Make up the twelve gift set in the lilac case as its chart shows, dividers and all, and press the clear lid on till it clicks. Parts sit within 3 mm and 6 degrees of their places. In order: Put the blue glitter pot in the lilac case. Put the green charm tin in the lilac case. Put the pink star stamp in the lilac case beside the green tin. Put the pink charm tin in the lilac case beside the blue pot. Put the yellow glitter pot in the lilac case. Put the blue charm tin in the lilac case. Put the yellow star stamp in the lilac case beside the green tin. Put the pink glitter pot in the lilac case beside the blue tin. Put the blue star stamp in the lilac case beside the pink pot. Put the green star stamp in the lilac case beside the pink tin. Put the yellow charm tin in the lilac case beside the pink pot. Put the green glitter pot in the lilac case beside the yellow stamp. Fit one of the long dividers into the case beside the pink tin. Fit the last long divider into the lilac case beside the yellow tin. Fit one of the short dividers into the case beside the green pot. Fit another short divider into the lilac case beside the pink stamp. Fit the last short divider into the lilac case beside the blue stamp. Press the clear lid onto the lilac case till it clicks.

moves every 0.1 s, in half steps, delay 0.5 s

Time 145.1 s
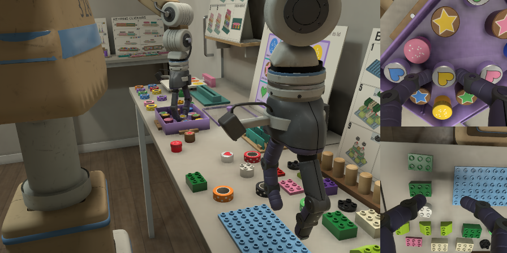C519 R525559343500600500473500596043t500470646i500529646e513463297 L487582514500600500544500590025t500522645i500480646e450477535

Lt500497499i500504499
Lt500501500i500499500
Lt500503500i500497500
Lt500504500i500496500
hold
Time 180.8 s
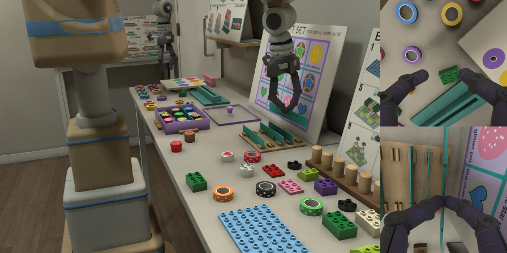C519 R559566478513599504592487536000t500493645i500506646e514481440 L471558613500600500544500590038t500527646i500473647e437465648

R407498545490398504500
R404498546490396504500
R407498545492398503500
R405498544492398503500e498488556
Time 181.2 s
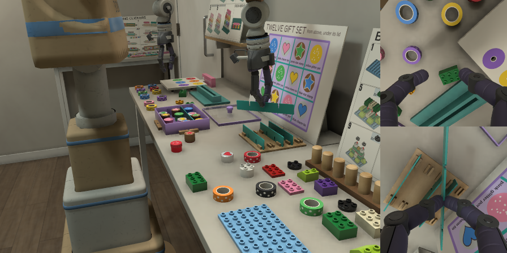C519 R543563487511599503554492583000t500493645i500506646e514475439 L471558613500600500544500590038t500527646i500473647e437465648

R408496543493398501500e496486561
R405498544493396501500e493490569
R408498543494398504500e491490568
R406498543494398504500
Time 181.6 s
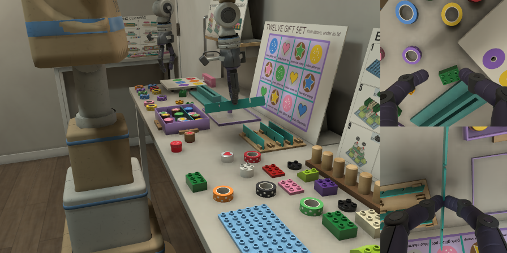C519 R521564497507600502475500597000t500493645i500506646e515472447 L471558613500600500544500590038t500527646i500473647e438465648

R408498543495398502500
R414502539497408503500
R425504533498420504500
R444514524498440504500
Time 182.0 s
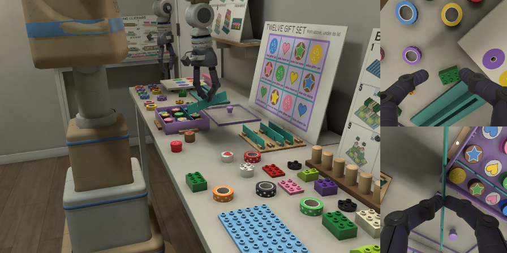C519 R502564507505600501417503555000t500493645i500506646e513470461 L471558613500600500544500590038t500527646i500473647e438465648

R463530515498460504500
R482532506498480504500
R493516501
hold
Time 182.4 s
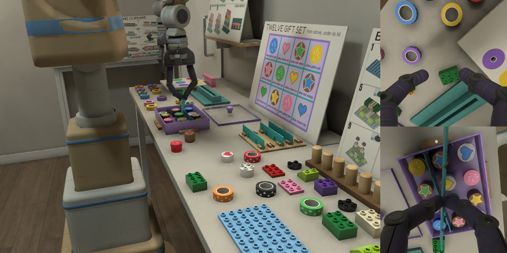C519 R485564515503600501400503492000t500493645i500506646e509470476 L471558614500600500544500590038t500527646i500473647e438465648

hold
hold
hold
hold
